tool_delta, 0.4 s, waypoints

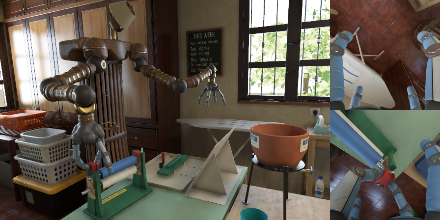R -312 366 919, 1 100 2, -61 3 -79, 22, tips 0 -21 178, 115 0 177, 0 21 178, -117 0 176. L 396 297 2074, 0 100 0, -47 0 -88, 195, tips 0 110 179, 110 0 179, 0 -110 179, -110 0 179. Base. Camera 596, -1 17 99, 100 4 0

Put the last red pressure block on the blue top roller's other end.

R500500514500500500485t500511494i500500500m500483491r500500500 L500500500 B500500500
